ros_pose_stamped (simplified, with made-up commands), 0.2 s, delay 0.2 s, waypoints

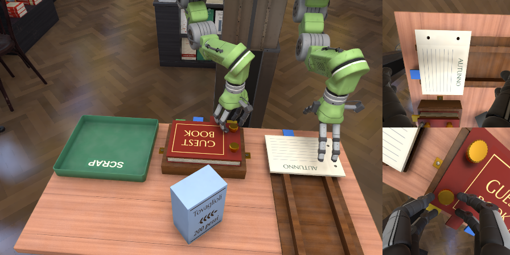R 361 -64 937, 0 1 -100, 59 -81 0, 42, tips 19 -29 146, 18 29 147, -18 26 146, -18 -25 146. L 436 204 978, 0 0 -100, 100 4 0, 126, tips 18 100 127, 18 -102 129, -18 -102 129, -18 102 129. Base. Camera 1090 -114 1609, -71 -9 -69, -12 99 0
right_pose: {position: {x: 0.3606, y: -0.0643, z: 0.9369}, orientation: {x: -0.951, y: -0.310, z: -0.002, w: 0.002}}
right_gripper: {position: 0.0420}
right_thumb: {thumb_x: 0.0189, thumb_y: -0.0294, thumb_z: 0.1463}
right_index: {index_x: 0.0184, index_y: 0.0286, index_z: 0.1467}
right_middle: {middle_x: -0.0184, middle_y: 0.0256, middle_z: 0.1463}
right_ring: {ring_x: -0.0184, ring_y: -0.0253, ring_z: 0.1460}
left_pose: {position: {x: 0.4355, y: 0.2042, z: 0.9778}, orientation: {x: 0.693, y: 0.721, z: 0.002, w: 0.000}}
left_gripper: {position: 0.1261}
left_thumb: {thumb_x: 0.0184, thumb_y: 0.1005, thumb_z: 0.1273}
left_index: {index_x: 0.0184, index_y: -0.1018, index_z: 0.1289}
left_middle: {middle_x: -0.0184, middle_y: -0.1018, middle_z: 0.1289}
left_ring: {ring_x: -0.0184, ring_y: 0.1018, ring_z: 0.1289}
base: {forward: 0.0000, left: 0.0000, turn_left: 0.000}

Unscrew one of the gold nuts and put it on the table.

right_pose: {position: {x: 0.3681, y: -0.0524, z: 0.9441}, orientation: {x: -0.995, y: 0.102, z: -0.001, w: 0.001}}
right_gripper: {position: 0.0410}
right_thumb: {thumb_x: 0.0189, thumb_y: -0.0289, thumb_z: 0.1462}
right_index: {index_x: 0.0184, index_y: 0.0284, index_z: 0.1468}
right_middle: {middle_x: -0.0184, middle_y: 0.0276, middle_z: 0.1466}
right_ring: {ring_x: -0.0184, ring_y: -0.0270, ring_z: 0.1462}
left_pose: {position: {x: 0.4360, y: 0.2043, z: 0.9775}, orientation: {x: 0.693, y: 0.721, z: 0.002, w: 0.000}}
left_thumb: {thumb_x: 0.0184, thumb_y: 0.1009, thumb_z: 0.1275}
left_index: {index_x: 0.0184, index_y: -0.1027, index_z: 0.1281}
left_middle: {middle_x: -0.0184, middle_y: -0.1026, middle_z: 0.1281}
left_ring: {ring_x: -0.0184, ring_y: 0.1026, ring_z: 0.1281}
base: {forward: -0.0004, left: 0.0000, turn_left: 0.000}
